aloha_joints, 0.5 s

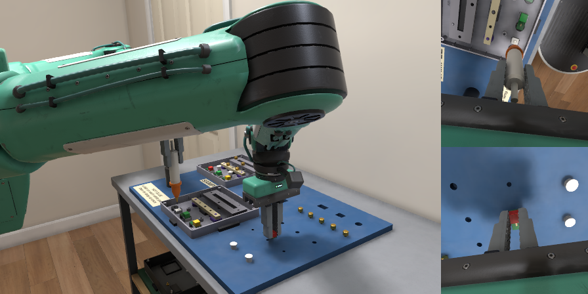R joints 105 41 -122 105 -85 66 -31, 568 -220 46, 0 -1 -100, -100 -2 0, 12. L joints 96 25 -92 116 95 -87 11, 457 26 157, 0 -1 -100, -98 -17 0, 23. Torso joints 579. Base. Camera 156 -785 438, 45 85 -28, 87 -48 -5
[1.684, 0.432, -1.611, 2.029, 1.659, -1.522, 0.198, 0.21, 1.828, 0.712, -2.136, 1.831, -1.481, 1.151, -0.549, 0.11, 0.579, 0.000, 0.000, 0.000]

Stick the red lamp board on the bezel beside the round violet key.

[1.728, 0.633, -1.555, 2.039, 1.727, -1.603, 0.015, 0.00, 1.853, 0.578, -2.076, 1.922, -1.462, 1.177, -0.333, 0.00, 0.578, 0.000, 0.000, 0.000]
